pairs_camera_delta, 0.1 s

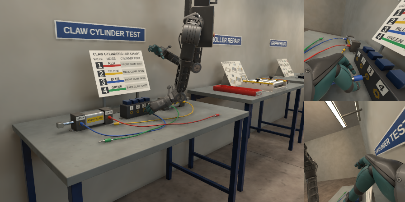R 43 -355 1719, 11 60 -80, -71 -51 -48, 96, tips 15 -12 123, 21 106 124, 4 106 125, -13 107 122. L -21 66 1456, -50 52 69, 76 -13 64, 16, tips 15 -25 124, 15 -68 125, 6 -44 74, -10 -40 66. Base. Camera 413, 1 -98 -21

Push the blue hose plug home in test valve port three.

R: position x=+0 y=+0 z=+0 thumb thumb_x=+0 thumb_y=+0 thumb_z=+0 index index_x=+0 index_y=+0 index_z=+0 middle middle_x=+0 middle_y=+0 middle_z=+0 ring ring_x=+0 ring_y=+0 ring_z=+0 | L: position x=+0 y=+2 z=+1 rotation rx=-0.1 ry=+0.1 rz=+0.1 thumb thumb_x=+0 thumb_y=+0 thumb_z=+0 index index_x=+0 index_y=+0 index_z=+0 middle middle_x=+0 middle_y=+0 middle_z=+0 ring ring_x=+0 ring_y=+0 ring_z=-1 | base forward=+0 left=+0 turn_left=+0.0
